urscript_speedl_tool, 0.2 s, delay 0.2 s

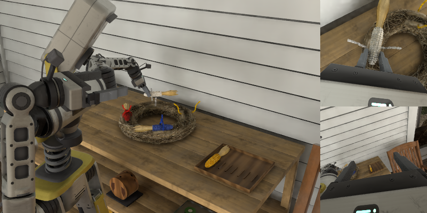R -122 283 750, 79 7 61, 61 4 -79, 110. L -69 741 1792, 49 87 7, 14 0 -99, 31. Base. Camera 864, 0 42 91, 100 0 0

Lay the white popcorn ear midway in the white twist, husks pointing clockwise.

speedl(in_tool([0.000, 0.000, 0.000, 0.00, 0.00, 0.00]), a=5) # right
rq_move(0) # right
speedl(in_tool([-0.024, 0.001, 0.044, 0.00, 0.00, 0.00]), a=5) # left
rq_move(209) # left
set_base([0.000, 0.000, 0.00])
